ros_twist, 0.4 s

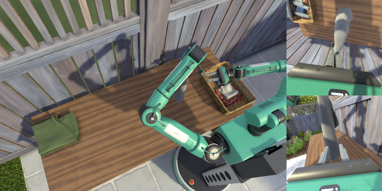R 486 -59 1127, 31 94 -12, 95 -31 0, 31. L 537 141 1350, 34 -15 -93, 13 98 -12, 3. Base. Camera 47 667 2326, 39 -19 -90, -43 -90 1

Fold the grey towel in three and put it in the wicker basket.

right_twist: {linear: {x: 0.086, y: 0.084, z: 0.065}, angular: {x: -0.37, y: -0.23, z: 0.35}}
right_gripper: {position: 0.031}
left_twist: {linear: {x: 0.001, y: 0.001, z: 0.000}, angular: {x: 0.00, y: 0.00, z: 0.00}}
left_gripper: {position: 0.001}
cmd_vel: {linear: {x: 0.000, y: 0.000}, angular: {z: 0.000}}
